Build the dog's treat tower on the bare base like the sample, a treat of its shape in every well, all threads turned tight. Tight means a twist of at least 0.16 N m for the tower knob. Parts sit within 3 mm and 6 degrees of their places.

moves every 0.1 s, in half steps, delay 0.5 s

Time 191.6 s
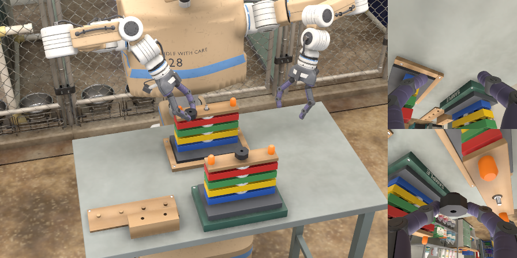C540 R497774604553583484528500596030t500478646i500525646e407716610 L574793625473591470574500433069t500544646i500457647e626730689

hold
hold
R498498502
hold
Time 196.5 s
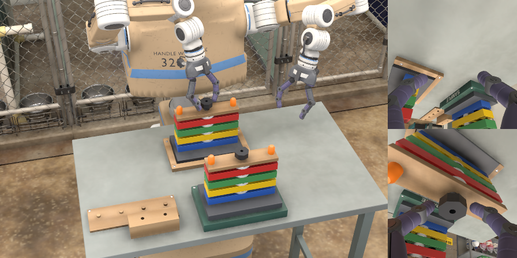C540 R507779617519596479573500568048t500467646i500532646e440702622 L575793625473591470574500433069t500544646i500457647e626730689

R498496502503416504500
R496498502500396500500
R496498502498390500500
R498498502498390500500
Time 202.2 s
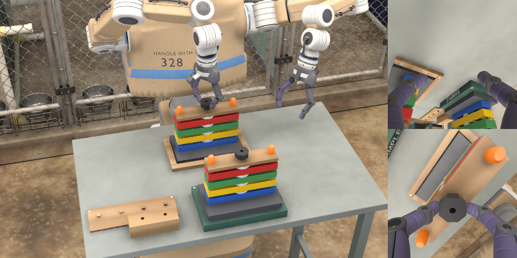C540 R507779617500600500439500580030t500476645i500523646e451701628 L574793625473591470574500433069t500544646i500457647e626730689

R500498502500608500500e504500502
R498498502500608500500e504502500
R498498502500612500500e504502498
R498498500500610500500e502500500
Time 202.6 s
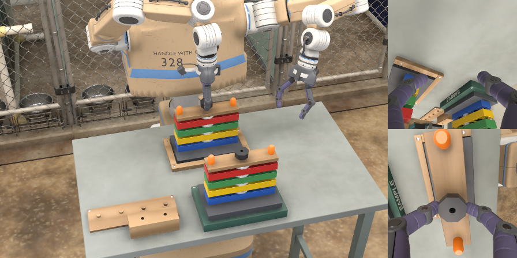C540 R507779617500600500514500599030t500476645i500523646e451702628 L574793625473591470574500433069t500544646i500457647e626730689

R498498500500610500500e504502500
R498498502498608498500t500521492i500470487e502502500
R498498502498610498500e502500502
R498498500500610500500e504502500
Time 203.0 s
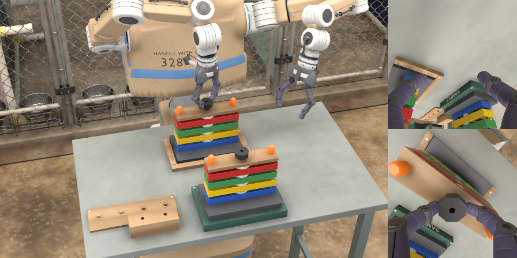C540 R507779617500600500573500568031t500476645i500523646e452702628 L575793625473591470574500433069t500544646i500457647e626730689

R498498500500610500500e504504498
R498498502500604500500
R498498502500566498500
R498498502500526498500
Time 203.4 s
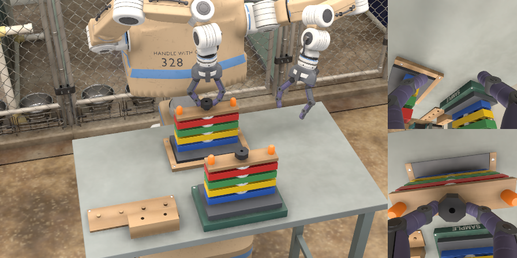C540 R507779617500600500600500497031t500476645i500523646e451702628 L575793625473591470574500433069t500544646i500457647e626730689

hold
R498498502500500500500
hold
hold
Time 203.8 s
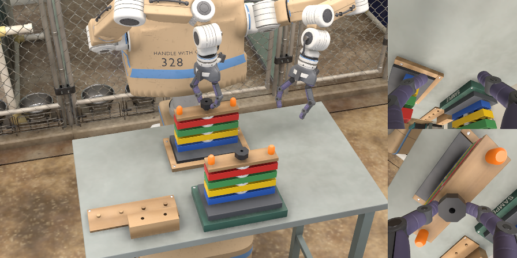C540 R507779617500600500572500430031t500476645i500523646e452702628 L575793625473591470574500433069t500544646i500457647e626729689

Rt500516494i500477491
Rt500506499i500492498
Rt500499500i500501500
R498498502500492500500t500497500i500503500
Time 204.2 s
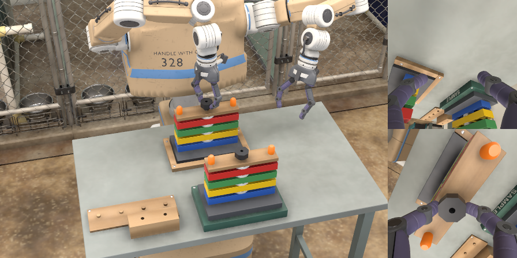C540 R507779617500600500568500427031t500476645i500523646e452703627 L574793625473591470574500433069t500544646i500457647e626730689

R498498502500456500500t500495500i500505500
R496498502498418500500t500493500i500508500e498484518
R496498502498396500500i500506500
R496498502500390500500t500497500
R498498504502390500500
R498498502500390500500
R498498502500392500500e501484522
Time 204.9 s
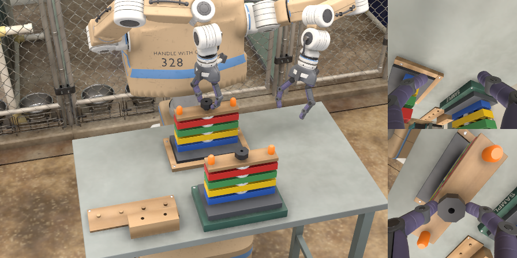C540 R507779617500600500577500436037t500472646i500526646e452703627 L575793625473591470574500433069t500544646i500457647e626730689

R496498502500390500500
R496498503500390500500
R496498502500390500500
R498498502500390500500
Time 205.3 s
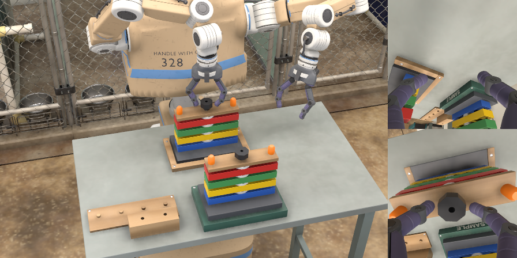C540 R507779617500600500600500507048t500467646i500532646e451699631 L574793625473591470574500433069t500544646i500457647e626730689

R498496502500392498500
R498496502500390498500e501496508
R496498502500390500500e502500504
R498498502498392500500e504502500
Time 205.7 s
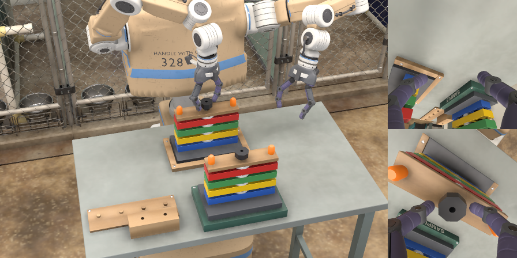C540 R507779617500600500558500582048t500467646i500532646e451695637 L574793625473591470574500433069t500544646i500457647e626729689

R498498502498390500500e504502498
R498498504500390500500
R496498503500388500500e504502500
R496498502500390500500e502504498
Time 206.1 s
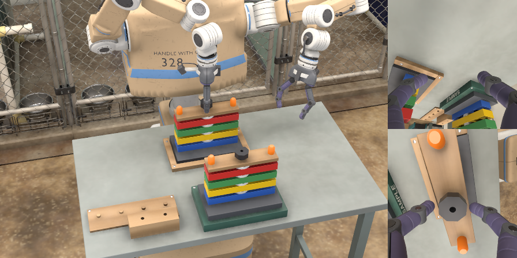C540 R507779617500600500492500600048t500467646i500532646e451694639 L575793625473591470574500433069t500544646i500457647e626729689

R498498502500392500500e502504496
R498498502500392500500e504502498
R498498502500392500500e502500498
R496498502500390500500e502502500
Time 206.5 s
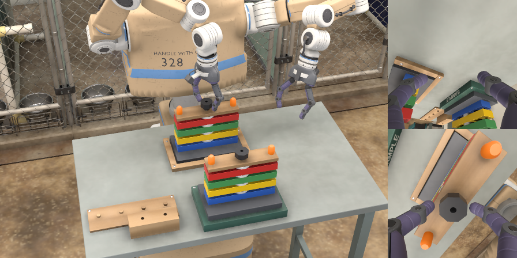C540 R507779617500600500425500566048t500467646i500532646e451693639 L575793625473591470574500433069t500544646i500457647e626729689

R496498502500392500500e502502500
R498496502500390500500e502502498
R498496502500390500500
R498498502500390500500e502502500
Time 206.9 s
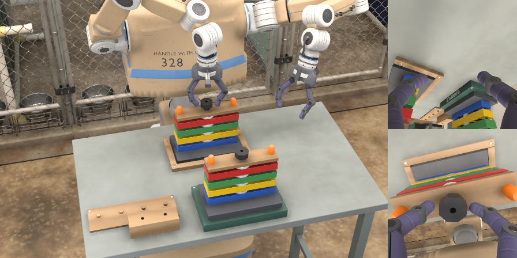C540 R507779617500600500402500482048t500467646i500532646e451694639 L575793625473591470574500433069t500544646i500457647e626729689

R498498502500388500500
R498498502500390498500
R498498502500394498500
R498498502500398500500
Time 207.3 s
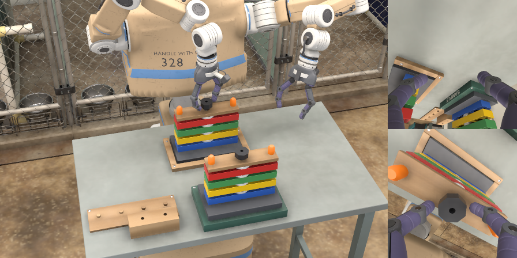C540 R507779617500600500442500418048t500467646i500532646e451693640 L575793625473591470574500433069t500544646i500457647e626729689

R498498502498404500500e513494526
R496498502500430500500
R496498503500468500500
hold
